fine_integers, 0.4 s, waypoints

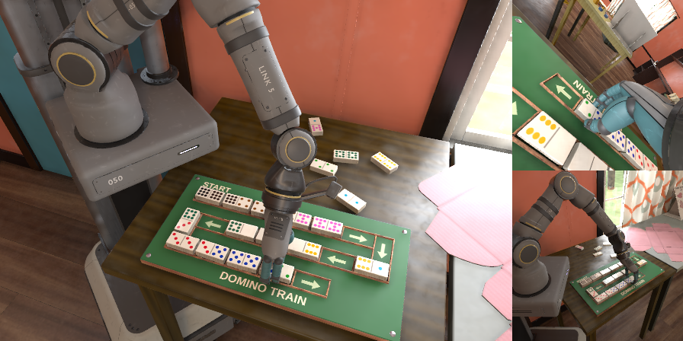R 478 127 31, 0 0 -100, 60 -80 0, 23, tips 13 22 104, 17 58 105, 4 58 105. Base. Camera 768 -93 637, -60 37 -71, 54 84 -2
47847,12718,3050,29773,9911,45,2332,1267,2221,10430,1718,5785,10538,379,5842,10502,0,0,0

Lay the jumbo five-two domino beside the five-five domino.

47871,12733,3222,29778,9904,44,2616,1262,2089,10443,1723,5888,10537,379,5949,10503,-1,-5,1
